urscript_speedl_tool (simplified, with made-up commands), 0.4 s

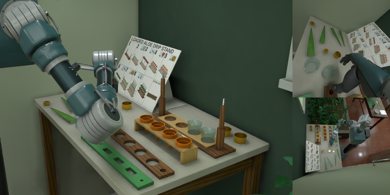R -160 492 1252, 0 100 0, -3 0 100, 74, tips 15 2 124, 24 91 126, 6 91 125, -10 40 66, -22 39 59. Base. Camera 595, 0 35 94, 100 -1 0

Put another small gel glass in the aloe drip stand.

speedl(in_tool([0.050, 0.011, 0.054, 0.00, -0.01, -0.07]), a=5)
rq_move(57)
set_thumb([0.000, 0.000, 0.000])
set_index([0.000, 0.000, 0.000])
set_middle([0.000, 0.000, 0.000])
set_ring([0.000, 0.000, 0.000])
set_little([0.000, 0.000, 0.000])
set_base([0.000, 0.000, 0.000])
